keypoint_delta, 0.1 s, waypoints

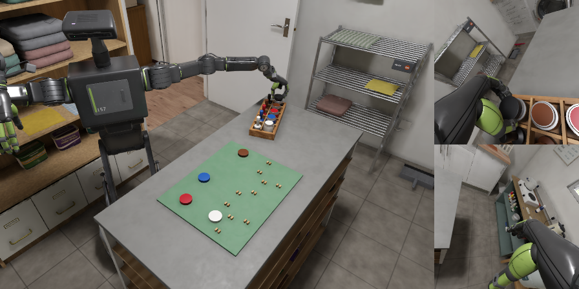R -594 527 703, 0 100 0, 34 0 -94, 96, tips 15 -12 123, 21 106 124, 4 106 125, -13 107 122, -28 104 102. L 345 813 1468, 0 100 0, -96 0 -27, 42, tips 14 -17 124, 25 -73 125, 8 -75 125, -10 -43 56, -22 -41 51. Base. Camera 908, 0 62 78, 100 0 0

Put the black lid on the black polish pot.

R500500499501500501501501501 L500500500513501504486501495t505460487i497520495m499520493r500501500l500500500 B500500500
